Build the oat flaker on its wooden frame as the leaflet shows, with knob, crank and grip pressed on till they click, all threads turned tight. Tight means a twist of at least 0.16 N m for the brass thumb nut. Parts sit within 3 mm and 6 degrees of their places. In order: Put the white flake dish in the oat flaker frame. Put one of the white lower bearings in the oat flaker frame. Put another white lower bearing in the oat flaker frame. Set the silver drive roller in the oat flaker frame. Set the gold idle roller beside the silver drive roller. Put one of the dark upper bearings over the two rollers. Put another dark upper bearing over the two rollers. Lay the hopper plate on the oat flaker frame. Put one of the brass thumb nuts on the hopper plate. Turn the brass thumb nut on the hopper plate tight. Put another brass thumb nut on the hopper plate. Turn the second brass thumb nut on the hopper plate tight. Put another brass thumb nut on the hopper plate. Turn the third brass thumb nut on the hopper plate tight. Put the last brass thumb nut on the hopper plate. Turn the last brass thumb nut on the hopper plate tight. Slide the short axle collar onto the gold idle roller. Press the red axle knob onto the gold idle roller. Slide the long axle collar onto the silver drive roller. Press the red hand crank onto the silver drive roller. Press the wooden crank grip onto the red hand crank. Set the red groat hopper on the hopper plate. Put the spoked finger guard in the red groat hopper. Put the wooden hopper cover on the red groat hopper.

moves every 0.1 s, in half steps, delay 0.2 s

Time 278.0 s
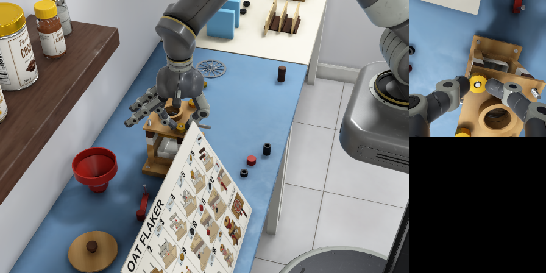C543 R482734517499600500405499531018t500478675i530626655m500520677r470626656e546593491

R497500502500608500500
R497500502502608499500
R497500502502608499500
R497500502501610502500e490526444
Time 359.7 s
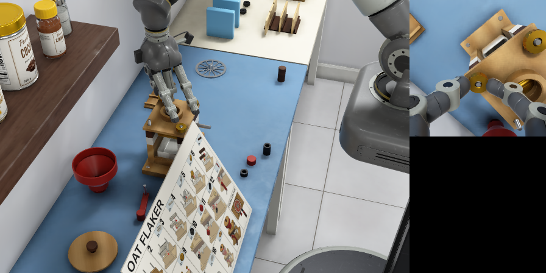C543 R468734548500600499533499406019t500479675i530624658m500521678r470626655e544603533

R502500499502606499500
R502500499502608499500
R499500498500610500500
R499500498500612500500
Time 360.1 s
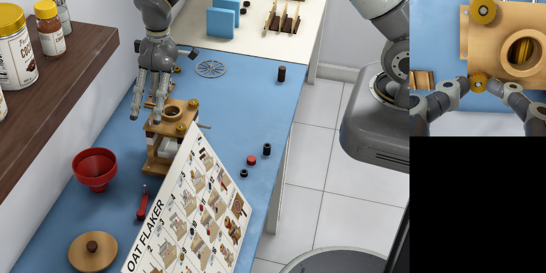C543 R469734548500600500453500412019t500478675i530624658m500520678r470626655e541602524

R499500498500614500500
R499500498500614500500
R498500497500614500500
R497500499500614500500
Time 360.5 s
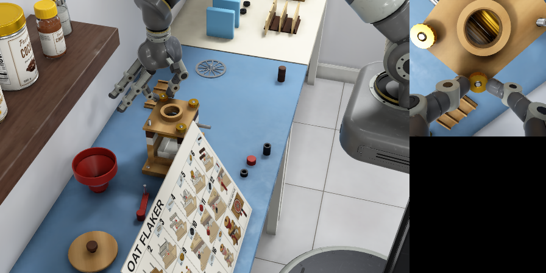C543 R469734548500600500402500480019t500478675i530624658m500520678r470626655e539603517

R496500498500614500500
R496500498502614499500e482512450
R496500500502614499500
R496500500501614502500
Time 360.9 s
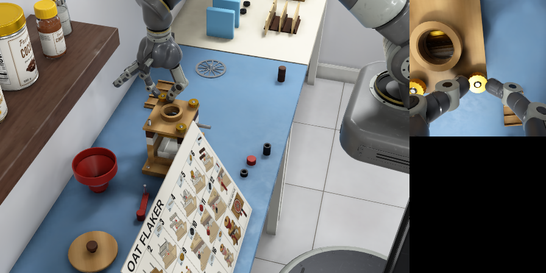C543 R469734548500600500422500563019t500478675i530624658m500520677r470626655e535604507

R496500500501616502500
R497500502500616500500
R495500503500614500500
R495500503501614502500
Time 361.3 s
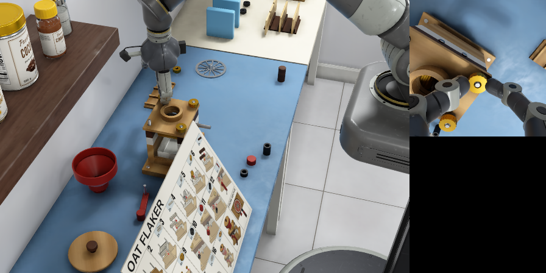C543 R469734548500600500500500600019t500478675i530624658m500520677r470626655e532608498

R498500504503614501500e481530448
R498500504502614499500
R496500505500588500500
R496500505500542500500
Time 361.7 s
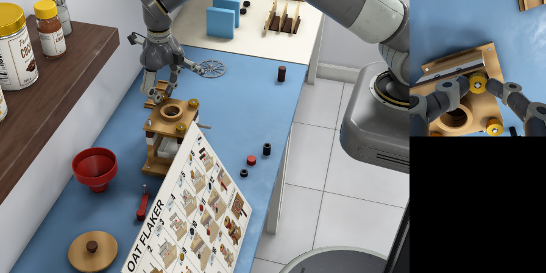C543 R469734548500600500577500563019t500478675i530624658m500520678r470626655e528614487

hold
hold
R499500506501536502500
R499500506501568502500
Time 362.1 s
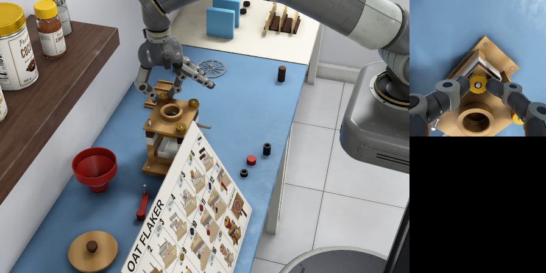C543 R469734548500600500593500537019t500478675i530624658m500520678r470626655e527615485

R499500506502550499500
R499500506502518499500
R499500506500502500500
hold
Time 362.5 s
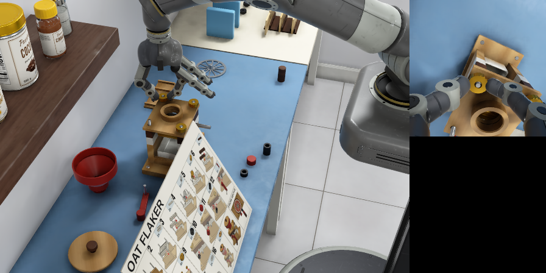C543 R469734547500600500600500504019t500478675i530624658m500520678r470626655e526619481

R499500506500502500500
R499500506500518500500
R499500506500532500500
R499500506502524499500
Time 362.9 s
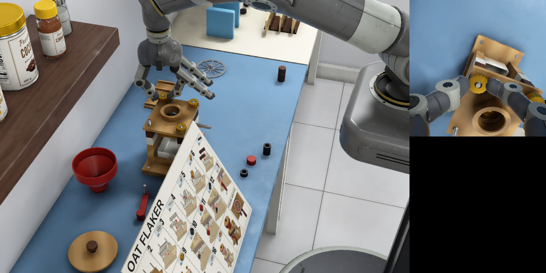C543 R469734547500600500600500500019t500478675i530624658m500520678r470626655e525619481

hold
hold
R500500504500518500500
R500500504500534500500
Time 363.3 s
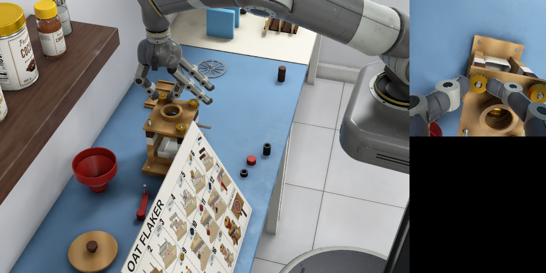C543 R469734547500600500599500486019t500478675i530624658m500520678r470626655e525621480

R500500504500524500500
hold
hold
R500500504500518500500
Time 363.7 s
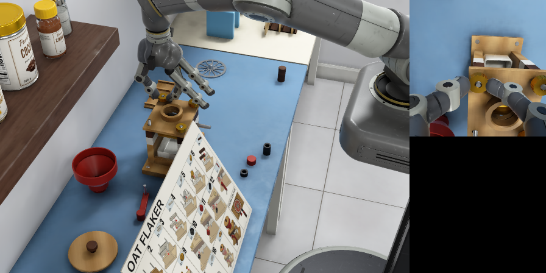C543 R469734547500600500595500469019t500478675i530624658m500520678r470626655e524622478

R500500504500534500500
R500500504502524499500
R500500504502508499500
hold
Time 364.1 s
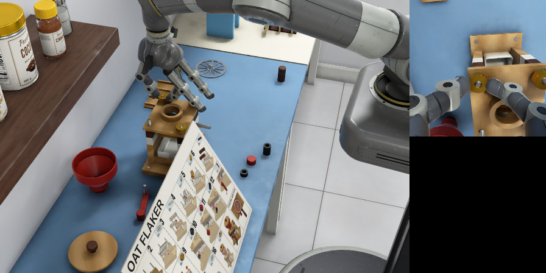C543 R469734547500600500589500455019t500478675i530624658m500520678r470626655e524624476

hold
R500500504500518500500
R500500504500534500500
R500500504500526500500
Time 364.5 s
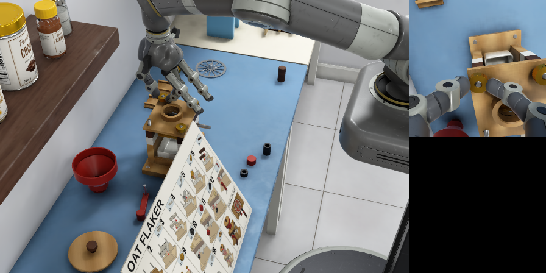C543 R468734547500600500588500452019t500478675i530624658m500520678r470626655e524625476

hold
hold
R502500506499518498500
R500500504499534498500
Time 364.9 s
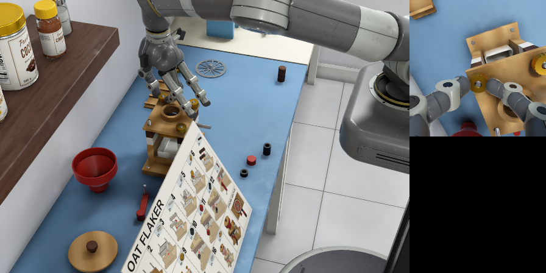C543 R468734547500600500579500438019t500478675i530624658m500520678r470626655e523626475

R500500504500524500500
R502500503500508500500
hold
hold
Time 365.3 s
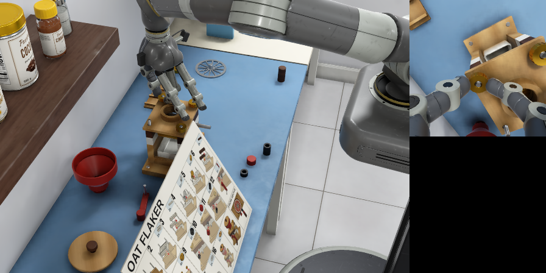C543 R468734548500600500567500426019t500478675i530624658m500520678r470626655e522629473

R502500503499518498500
R500500504499534498500
R500500504499526498500
R502500503
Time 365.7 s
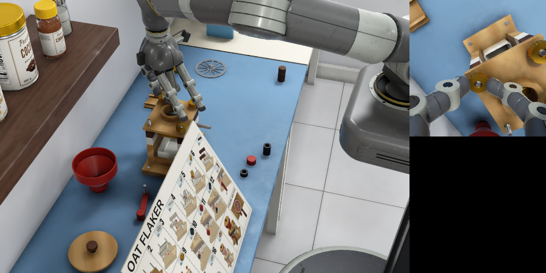C543 R468734548500600499560499420019t500478675i530624658m500520678r470626655e522630473

hold
hold
R502500503500518500500
R502500503500536500500
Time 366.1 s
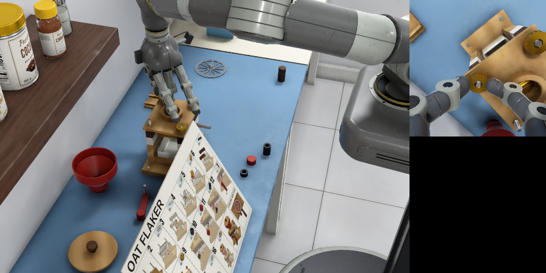C543 R468734548501600499553499415018t500479675i530624658m500520678r470626655e521631473

R502500503500526500500
hold
hold
Rt500517493i500502498m500472488
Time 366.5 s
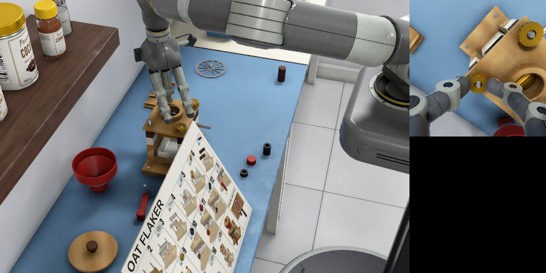C543 R468734548500600499538499408018t500479675i530624658m500520678r470626655e521633471

Rt500506498i500501499m500490497
Rt500499500i500499500m500501500
Rt500498500i500499501m500501500
Rt500496500m500502499
R500502500t500495500m500502499
Rt500495500m500504499r500499501
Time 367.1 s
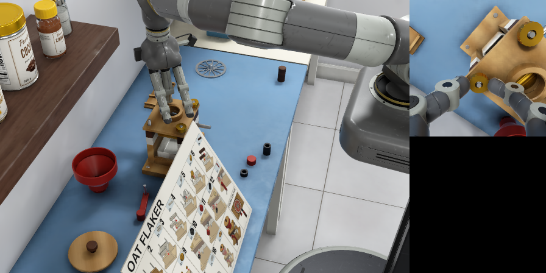C543 R469734548500600499539499408023t500477675i530624657m500524679r470626655e521633472

hold
Rm500504500
Rt500498501m500503501r500499501
Ri500500499m500503501
